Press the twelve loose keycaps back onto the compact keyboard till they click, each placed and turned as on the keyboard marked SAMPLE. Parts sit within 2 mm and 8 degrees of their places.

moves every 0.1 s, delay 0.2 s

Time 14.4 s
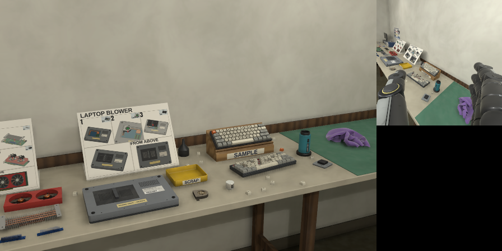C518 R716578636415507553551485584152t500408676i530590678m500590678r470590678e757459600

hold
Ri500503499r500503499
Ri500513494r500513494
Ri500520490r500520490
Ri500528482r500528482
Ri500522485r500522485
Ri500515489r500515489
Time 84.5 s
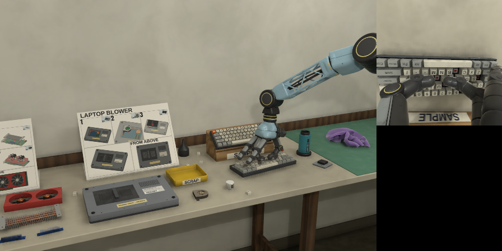C518 R587680665492599486411486456016t500480657i530619662m500519660r470624658e667555607

Rt500497503
hold
Rt500497504
R499502499t500496504
R498498498t500496505
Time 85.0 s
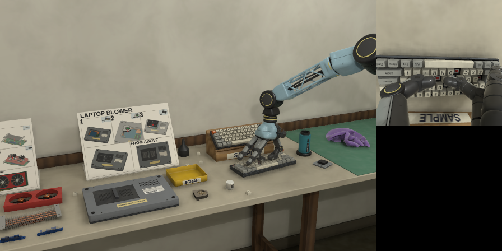C518 R587680665492599487411487456015t500480656i530619662m500519660r470624657e668556607

R495492490
R491487480501499500500t500496503
R484483468t500499500
R480483458502500500500t500501498
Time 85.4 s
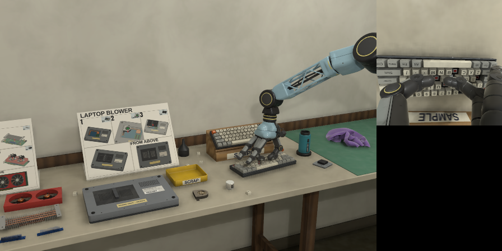C518 R586679663492599486411487456018t500478659i530619662m500519660r470624657e668554607

R478486453502500499500t500502498
R477488451502500499500
R476493451502499499500
R476498451502499499500e481480482
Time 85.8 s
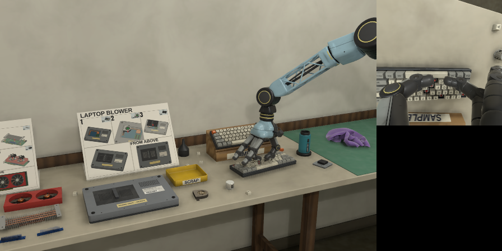C518 R579672647492599490412489455018t500477659i530619662m500519660r470624657e664540601

R477503451502499499500e479485482
R476507451502500499500e476489481
R476511452502500499500
R478514454502499500500
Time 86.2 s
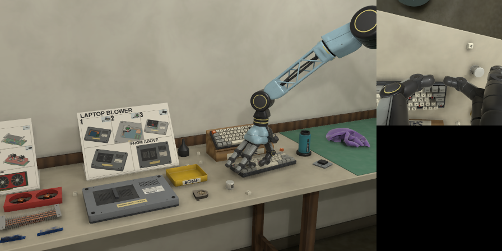C518 R568672623494600494412492453018t500478658i530619662m500519660r470624657e653529591

R481514459502499500500
R485512467
R489508478501500500500
R494505488
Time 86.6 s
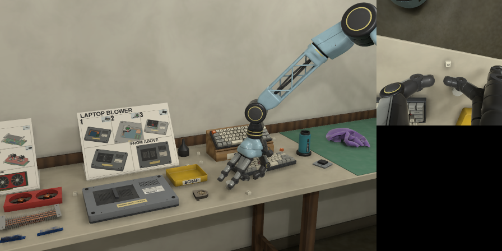C518 R560677606495600496412494453018t500478658i530619662m500519660r470624657e645528584

R498502495
hold
R500500500
hold
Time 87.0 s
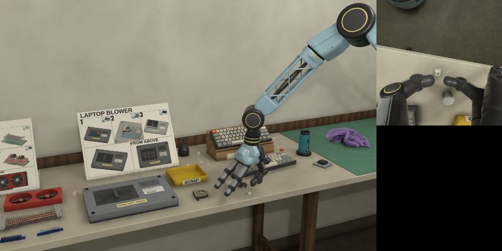C518 R557679600495600497412494453018t500478658i530619662m500519660r470624657e640528581

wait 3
R500496500
R500492500500499500500
R499490499501498504500
R498492499501497509500t500499500m500502500
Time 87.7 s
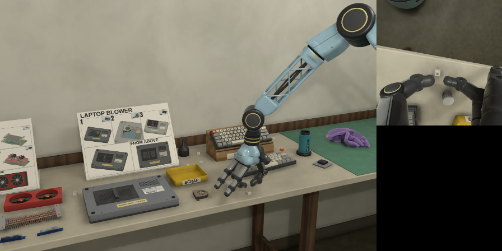C518 R557679600495600497412494453018t500478658i530619662m500519660r470624657e640528581

R498495498500495513500t500498500m500503500
R497497498501494516500
R496498497502493518500
R495498497502493518500
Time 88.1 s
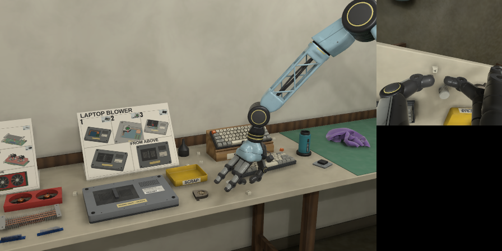C518 R556676599484599498415485449020t500477658i530619662m500520660r470624657e646524583

R496498497503493518500
R496499498504493518500
R495499496506492518500
R494498496507492517500
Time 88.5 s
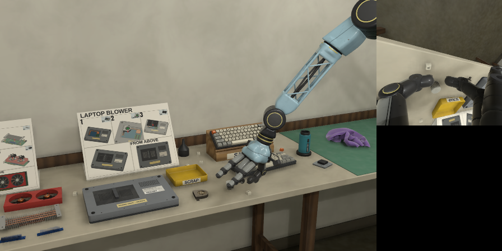C518 R554674599460592498427467440022t500476658i530619662m500522660r470624657e655522588

R494498496509493515500
R494498497512493513500
R493497496515493510500
R493496496516494506500e458486462
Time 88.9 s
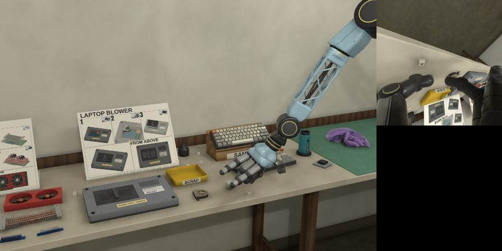C518 R550673597438578502445458428023t500476658i530619662m500522660r470624657e654521586

R494495497517496502500e458486457
R495495498516497498500e458486453
R496495498516498495500e460487451
R496495499515499493500e462489449
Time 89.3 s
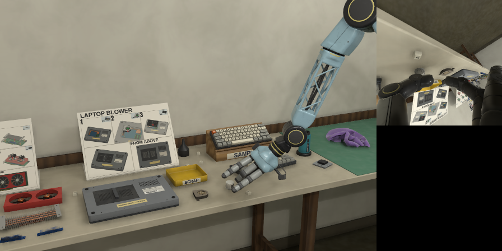C518 R548672596431572511455469416023t500476658i530619662m500522660r470624657e642517574

R497497498514499492500e463492447
R496496498513499490500
R497496499513499488500e471494451
R498496499512500488500e474496452
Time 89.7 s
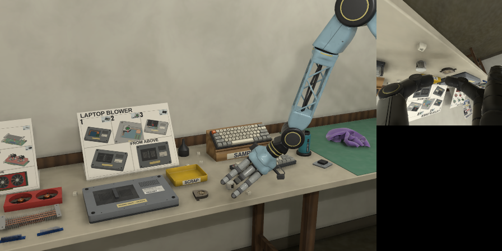C518 R547671595436573524457491410023t500476658i530619662m500522660r470624657e627512555

R499497499511500487500e473499448
R498497498510500486500
R499496498510499485500
R500496499509499484500
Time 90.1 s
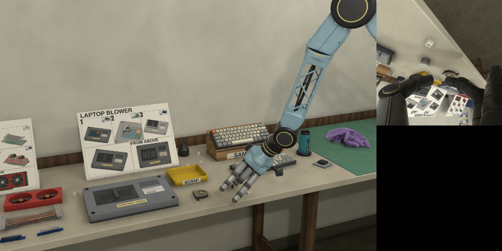C518 R546670596447577535459514410023t500476658i530619662m500522660r470624657e617511536

R500496499508498482500
R501497499506498481500
R502499501504497481500
R504502502501496481500
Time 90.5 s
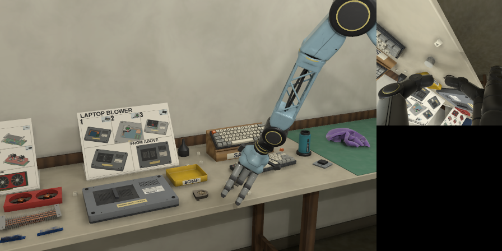C518 R547668595464582544468533411023t500476658i530619662m500522660r470624657e609513515

R505505502498495482500
R507508503495494483500
R508511504491493485500
R509512506488492487500e514501551
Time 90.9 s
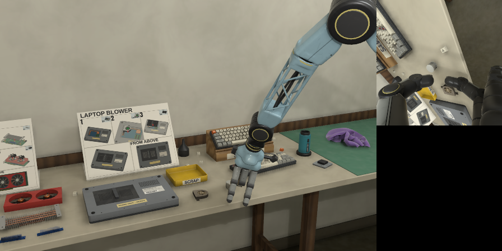C518 R549669596483588544485542411023t500476658i530619662m500522660r470624657e606516510

R509511506486492490500e516503552
R509511505484492493500e519505555
R509510505483492495500
R509510505483492496500
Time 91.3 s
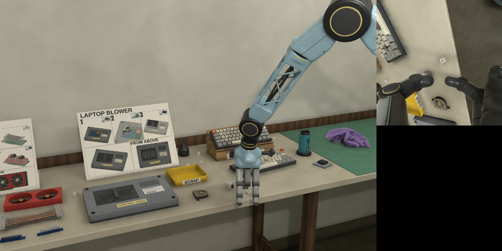C518 R552674598496595530503530405023t500476658i530619662m500522660r470624657e610517528

R508509505484492498500
R506508504485493499500
R505506503488495500500
R503504502492497500500
